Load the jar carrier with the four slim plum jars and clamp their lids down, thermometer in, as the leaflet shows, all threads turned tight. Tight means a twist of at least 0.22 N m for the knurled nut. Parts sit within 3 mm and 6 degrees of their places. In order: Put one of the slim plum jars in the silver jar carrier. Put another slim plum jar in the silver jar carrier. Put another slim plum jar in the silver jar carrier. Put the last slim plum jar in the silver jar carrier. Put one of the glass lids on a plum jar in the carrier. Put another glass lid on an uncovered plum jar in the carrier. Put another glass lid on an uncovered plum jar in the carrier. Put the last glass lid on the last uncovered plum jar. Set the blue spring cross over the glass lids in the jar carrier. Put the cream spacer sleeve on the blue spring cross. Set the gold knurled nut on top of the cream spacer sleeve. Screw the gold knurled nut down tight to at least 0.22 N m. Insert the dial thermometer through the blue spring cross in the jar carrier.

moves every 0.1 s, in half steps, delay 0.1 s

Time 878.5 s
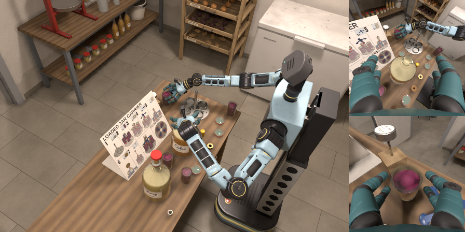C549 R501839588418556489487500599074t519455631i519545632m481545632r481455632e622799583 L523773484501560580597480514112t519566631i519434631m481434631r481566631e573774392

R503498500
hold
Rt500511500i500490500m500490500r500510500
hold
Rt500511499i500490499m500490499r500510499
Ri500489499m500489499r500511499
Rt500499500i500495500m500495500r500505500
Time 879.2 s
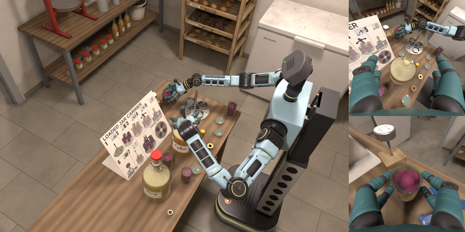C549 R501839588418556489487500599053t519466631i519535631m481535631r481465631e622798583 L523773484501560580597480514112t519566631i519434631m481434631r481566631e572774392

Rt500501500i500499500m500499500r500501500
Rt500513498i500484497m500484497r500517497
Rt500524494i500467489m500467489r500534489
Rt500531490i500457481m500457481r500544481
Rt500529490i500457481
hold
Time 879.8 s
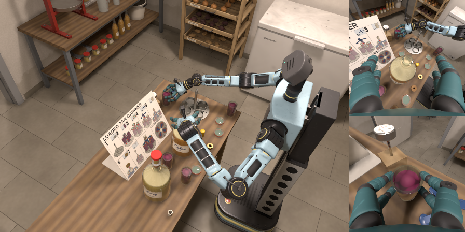C549 R501839588418556489487500599047t519469630i519532631m481532631r481469631e622798583 L523773484501560580597480514112t519566631i519434631m481434631r481566631e572774392

hold
R503486500
R504472501
R513454506
R530446511 L506498499
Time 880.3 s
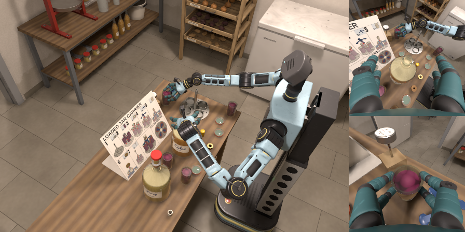C549 R501835588418556489487500599047t519469630i519532631m481532631r481469631e623798585 L523774484501560580597479514112t519566631i519434631m481434631r481566631e572774392

R556444523500500500500
R582450533500502500500e572522551
R602460539
R615466539501500498500
R623472536
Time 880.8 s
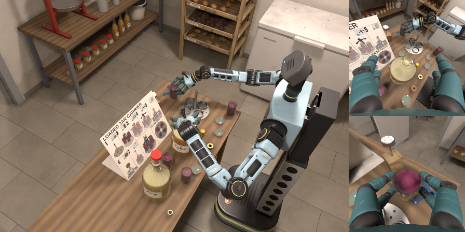C549 R518826595418556491489500599047t519469630i519532631m481532631r481469631e640802596 L523773484501560580597479514112t519566631i519434631m481434631r481566631e573774392

R627476528500498497500
R630482518
R630488505500498497500
R625496483500498497500
R614502461500496497500
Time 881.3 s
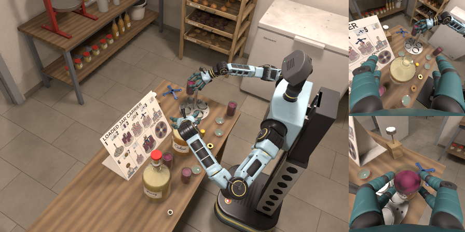C549 R546822598419558491488500599047t519469630i519532631m481532631r481469631e667799606 L524773484501560580597479514112t519566631i519434631m481434631r481566631e572774392

R592510444500496497500
R570514436500498497500
R548516438
R531514446500500497500
R517510460
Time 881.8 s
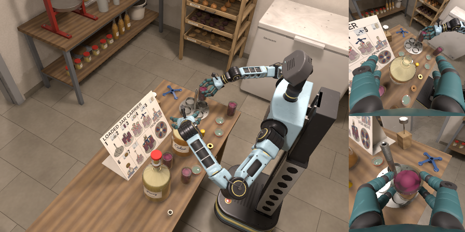C549 R560825585420559490488500599047t519469630i519532631m481532631r481469631e679797606 L524773484501560580597479514112t519566631i519434631m481434631r481566631e572775392

R509506474
R506504487
R504502493
hold
hold
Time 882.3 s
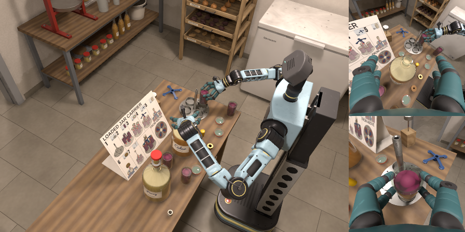C549 R561827582420559490487500599047t519469630i519532631m481532631r481469631e679799605 L524773484501560580597480514112t519566631i519434631m481434631r481566631e572774392

hold
R505506497
R507512495
R507518495
R505516497
R504514498e502512491
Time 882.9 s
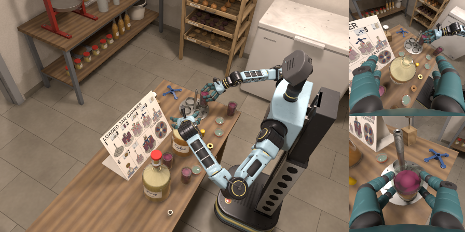C549 R561830581420559490487500599047t519469630i519532631m481532631r481469631e680800604 L524773484501560580597480514112t519566631i519434631m481434631r481566631e572774392

R503510500
R503510500
R503508500
R503510500
R503512500
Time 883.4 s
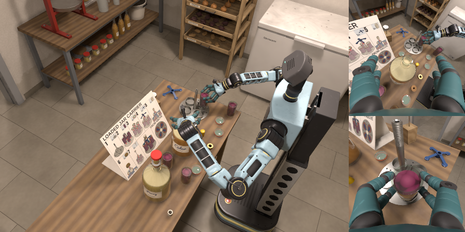C549 R561832581420559490487500599047t519469630i519532631m481532631r481469631e680801603 L524773484501560580597480514112t519566631i519434631m481434631r481566631e572775392

R504514498
R503516497
R504514498
R504512498
R504508498
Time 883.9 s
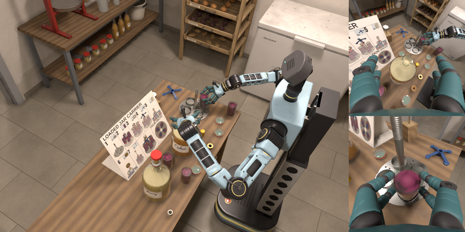C549 R561836581420559490487500599047t519469630i519532631m481532631r481469631e681803602 L524773484501560580597480514112t519566631i519434631m481434631r481566631e572775392

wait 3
Rt500514497i500476494m500477494r500522494
Rt500499500i500499500m500501500r500501500
Rt500498500i500502500m500502500r500498500
Rt500496500i500504500m500503500r500496500
Rt500493500i500506500m500506500r500492500
Rt500493501i500506500m500506500
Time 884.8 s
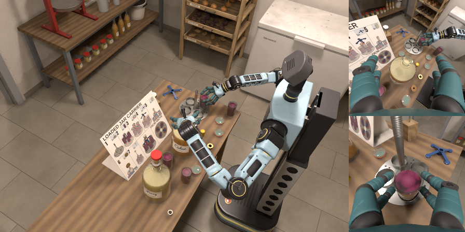C549 R562836581420559490487500599057t519464630i519537631m481537631r481465631e681803601 L524773484501560580597480514112t519566631i519434631m481434631r481566631e572775392

R502500501t500496501i500503500m500504500
Rm500501500
R504492501 L504492501500498503500
R512480502 L506480502501492506500
R522460502 L507464504500486510500
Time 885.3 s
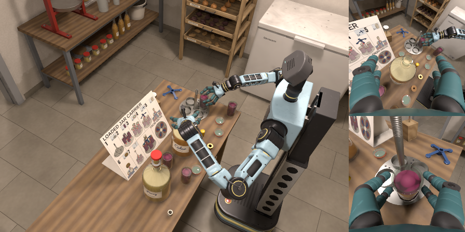C549 R562835581420559490487500599064t519460631i519540631m481540631r481460631e681802602 L524772484499560580597481515112t519566631i519434631m481434631r481566631e573774392

R530442504 L509450505499480514500
R529422493 L509438508498474522500
R520404475498504499500 L511432509498470524500
R504388454500508497500 L511434506501470524500
R486378435500512497500 L509440505502474520500
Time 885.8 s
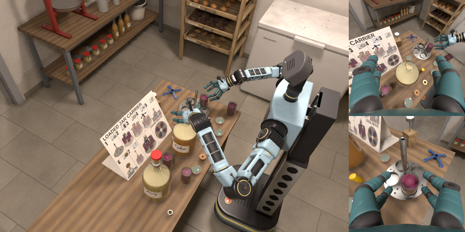C549 R566818578420560491489500599064t519460631i519540631m481540631r481460631e682796606 L525760485476559577594495534112t519566631i519434631m481434631r481566631e575766389

R474372427500512497500t500502500i500496500m500496500r500504500 L507456501501482514500
R468366428500512497500t500506499i500490499m500490499r500510499
R480372461500506497500t500501500i500499500m500499500r500501500
R507388513501496498500e447474514
R535424567500486503500e542460531
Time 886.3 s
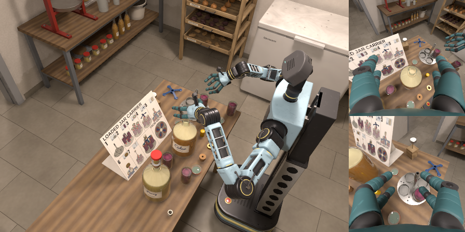C549 R562791568422562497496500600058t519462631i519537631m481536631r481464631e659799605 L525755485466557575591500541112t519566631i519434631m481434631r481566631e575764388

R559466605499478504500m500503500e618460529 L506496502
R564500614499476507500t500499500e647466516
R561518606499478507500i500501500m500501500r500499500e633480495
R549524586499482507500e599500480
R539526566501486506500
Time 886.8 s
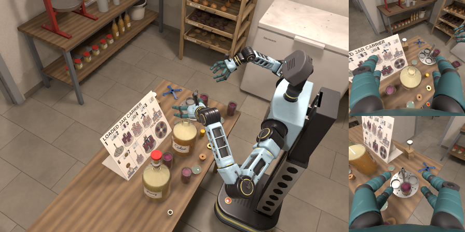C549 R574789588421558483480501598061t519461631i519539631m481539631r481462631e684794607 L525754486466557575591500541112t519566631i519434631m481434631r481566631e575764388

R527522546500490503500
R517514527
hold
hold
hold
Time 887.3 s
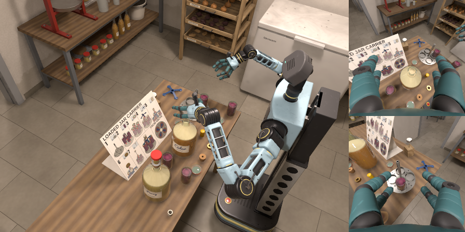C549 R577792594421557480475500597061t519461631i519539631m481539631r481461631e689796604 L525754486466557575591500541112t519566631i519434631m481434631r481566631e575764388

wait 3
R501500498 L504498498
hold
hold
R501498498 L504500498
hold
hold
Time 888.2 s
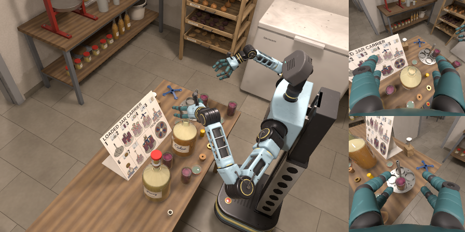C549 R577792594421558480475500597061t519461631i519539631m481539631r481461631e688796604 L525754486466557575591500541112t519566631i519434631m481434631r481566631e575764388

hold
B502505499
B504514498
B508524497
B511533496
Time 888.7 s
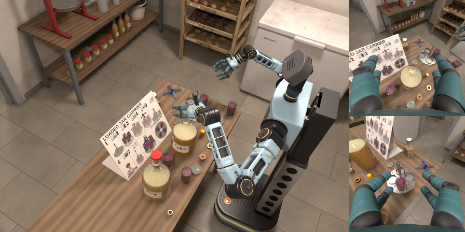C549 R576792593421557480476501597061t519461631i519539631m481539631r481461631e685796600 L524754484466557575591501541112t519566631i519434631m481434631r481566631e571764384

B514542494
B516550493
B519556492
B520561491
B521565491
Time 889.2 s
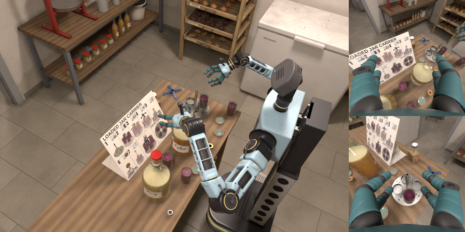C549 R559792575420557482478500598061t519461631i519539631m481539631r481461631e669796579 L505754468468557576592500539112t519566631i519434631m481434631r481566631e549764367

B522567491
B522567491
B522566491
B521563491
B520559492
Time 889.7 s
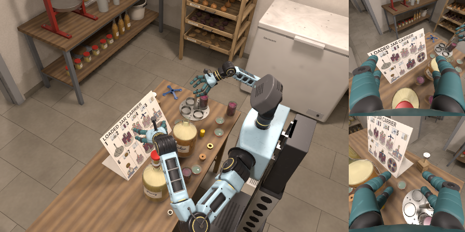C549 R536792552420558485481500598061t519461631i519539631m481539631r481461631e646796553 L478754446471557577594500535112t519566631i519434631m481434631r481566631e519764344

R504500501 B517553493
B515546494
B512538494
B510529496
B506519497
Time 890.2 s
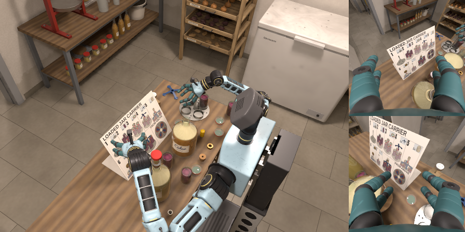C549 R520792536419558487484500599061t519461631i519539631m481539631r481461631e631796535 L459755432473557577594500533112t519566631i519434631m481434631r481566631e500764330

B503509499
hold
hold
hold
hold
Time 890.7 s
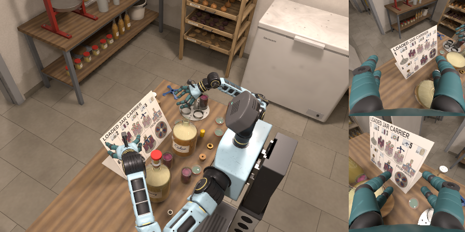C549 R518792534419557487484500599061t519461631i519539631m481539631r481461631e629796534 L457754431473557577594500533112t519566631i519434631m481434631r481566631e498764329

hold
hold
hold
hold
R499492489500494497500
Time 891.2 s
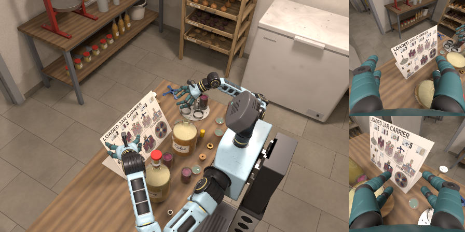C549 R518792534419558487484500599061t519461631i519539631m481539631r481461631e629796534 L456754430473557577594500533112t519566631i519434631m481434631r481566631e498764329

R493482474501488493500
R491464457504480485500
R496448445506474477500
R506430433511470468500e418430557
R515414425513470459500e380444549
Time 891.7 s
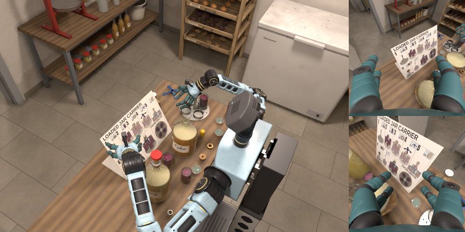C549 R516786526428566479472500596062t519461631i519539631m481539631r481461631e621785543 L456754430473557577594500533112t519566631i519434631m481434631r481566631e498764329

R525398415518470453500e340444538
R530388406523474446500e318416524
R532382397528478443500e320372508
R530386393531486440500e336336485 Le498500499
R516404382532494441500e359318457
